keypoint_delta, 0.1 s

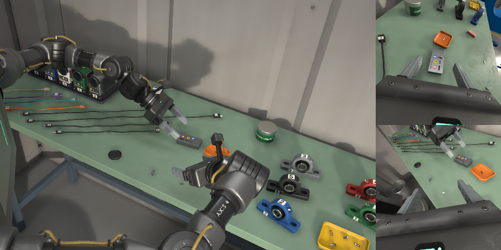R 61 748 758, -46 54 71, 84 1 54, 90. L 31 811 996, 78 56 -29, -35 -1 -94, 75. Camera 1728, 4 62 78, 100 -7 0

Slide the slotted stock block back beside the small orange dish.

R500500500 L483464507499500499499501499
